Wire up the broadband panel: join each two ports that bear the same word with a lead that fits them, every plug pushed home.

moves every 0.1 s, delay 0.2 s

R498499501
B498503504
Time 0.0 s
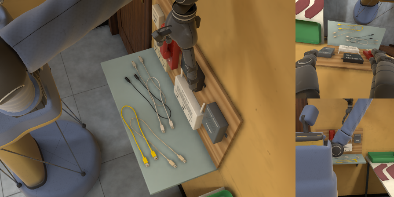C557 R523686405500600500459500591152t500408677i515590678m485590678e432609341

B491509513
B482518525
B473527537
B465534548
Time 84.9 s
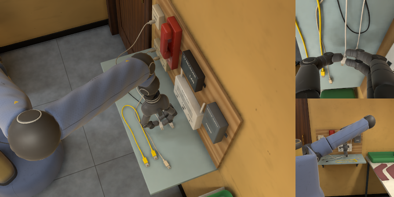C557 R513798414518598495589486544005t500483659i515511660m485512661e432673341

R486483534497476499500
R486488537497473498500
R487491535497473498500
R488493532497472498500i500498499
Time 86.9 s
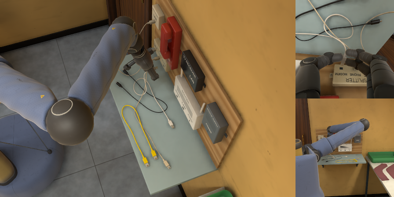C557 R503788474525594523450492586006t500483659i515511660m485513661e450681354

hold
hold
R499499500
hold
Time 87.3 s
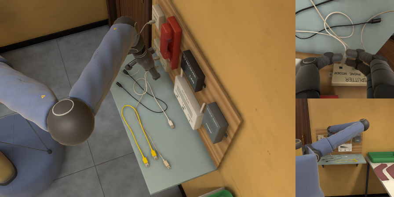C557 R504788474524594523449492586006t500483659i515511660m485513661e450682354

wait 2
R500497501500499500500
R502497502501499499500
R506497503501499499500
R508498503
R508499503
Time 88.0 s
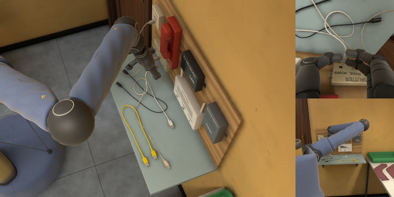C557 R504788475524594523448492585006t500483659i515511660m485513661e450682354

R506499503
R505500503
R503501502
R501501502
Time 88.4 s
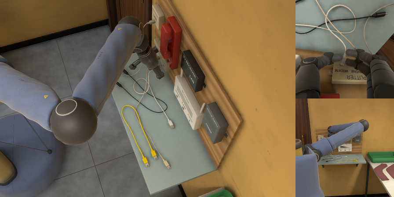C557 R508788476524594524448492585006t500483659i515511660m485513661e452684355

R500500502
R500501501
R501501501
R501500501
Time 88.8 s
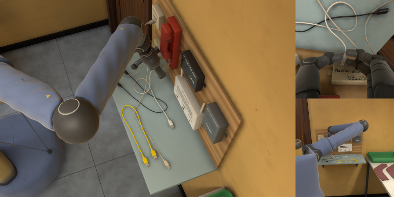C557 R510789477525594524448492585006t500483659i515511660m485513661e453684356

hold
R501499501
R501499502
R501499502
hold
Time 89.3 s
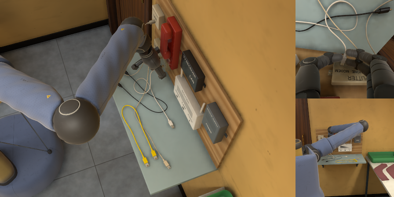C557 R510790477525594524448492585006t500483659i515511660m485512661e453685356

R501499501
hold
hold
R501497501
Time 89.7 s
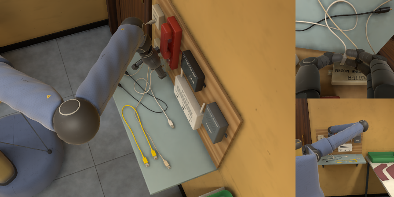C557 R510790477525594525447492585006t500483659i515511660m485512661e453685357

R502495502
R502494502
R501494501
R501493501t500503498
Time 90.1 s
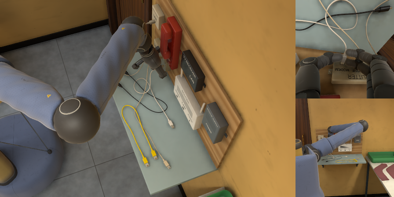C557 R511789477525594524448492585006t500483659i515511660m485512661e453685357

R501494501
R500495501
hold
hold
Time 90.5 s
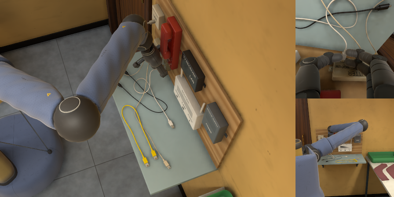C557 R512788477525594524448492585005t500483659i515511660m485511660e453684357

hold
Rt500502499
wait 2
R499499501501500499500
R500499501501500498500i500499500
R501499501
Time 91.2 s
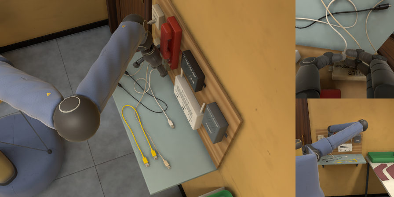C557 R512787478525594524448492585005t500483659i515511660m485511660e453684358

hold
R502499502
Rm500499500
R501498501
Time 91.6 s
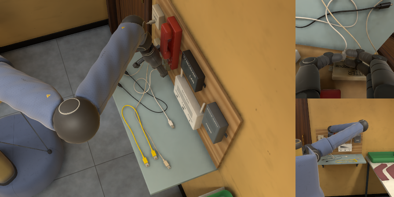C557 R512788478526593525448492585006t500483659i515511660m485511660e453684357

hold
Rm500499499
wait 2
R502498502
R503498502
R504497502i500498499
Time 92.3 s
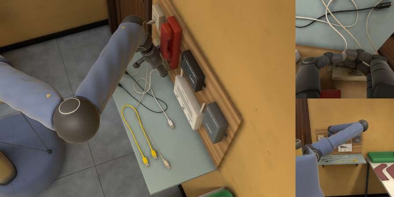C557 R512788478526593525448492585006t500483659i515512661m485511661e453685357

R503498502
hold
Rt500503499m500498499
Rt500504498i500497499
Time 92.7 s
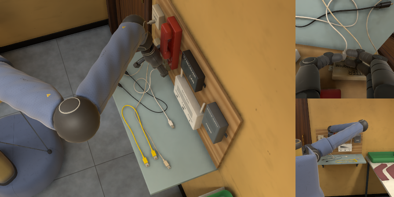C557 R513788478526593525448492585006t500483659i515512660m485511660e454684357

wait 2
R502497501
R501497501
R500497501
R498497501
Ri500497500
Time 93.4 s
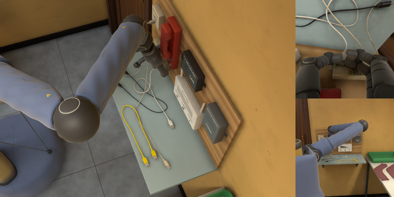C557 R513787478526593525448492585006t500483659i515512660m485511661e453684357

hold
hold
Rt500503498i500498500
hold
hold
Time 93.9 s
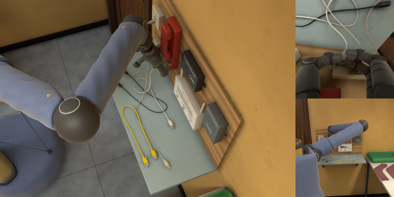C557 R513787478526593525448492585005t500483660i515511661m485509660e453684357

Rt500501499i500499500
Rt500501500i500500499
Rt500498500i500502500m500502500
Rt500497500i500503500m500503500
Rt500495500i500505500m500505500
Rt500495499i500508500m500509500
Rt500498499
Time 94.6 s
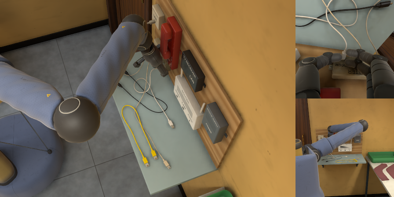C557 R513787478526593525448492585009t500481660i515513660m485511660e453684357

Rt500501499i500504500
Ri500501500
hold
hold
hold
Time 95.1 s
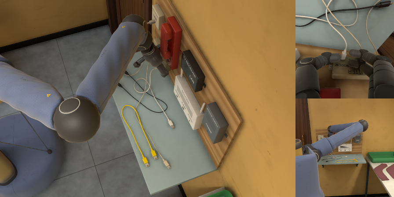C557 R513787478526593525448492585019t500478659i515520660m485519660e453684357

R498499500500500501500
R496500499500501503500
R495501498500502504500
R495501498501502504500
R495501498501502504500
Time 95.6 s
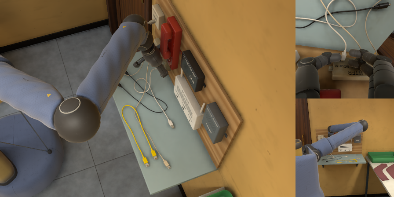C557 R512788478524594525449490585018t500479659i515520660m485520660e453684357

R495501497501502504500
R495501497500502504500
R495501498500502504500
R496501499501501503500
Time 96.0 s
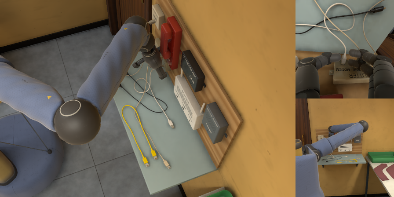C557 R510789477520595525452487587018t500479659i515520660m485520660e453686356

hold
hold
hold
hold
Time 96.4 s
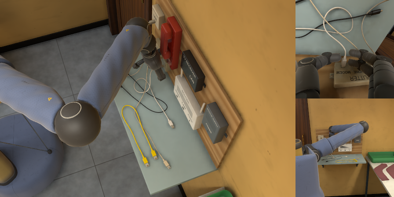C557 R509790476516595526454484587018t500479659i515520660m485520660e453687356

R498498500
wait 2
R499498500
Rt500505500i500495500m500496500
R498499501
R498500501t500505500i500495500m500496500
Rt500504500i500495500m500495500
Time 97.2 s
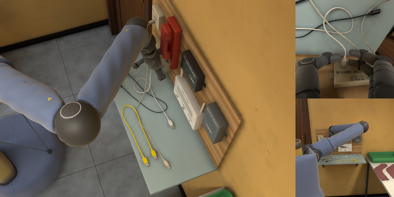C557 R509790476516595526454484587016t500480659i515519660m485519660e453687356

Ri500495500
Rt500503500i500495500m500500501
Rt500498500i500495500m500501500
Ri500495500
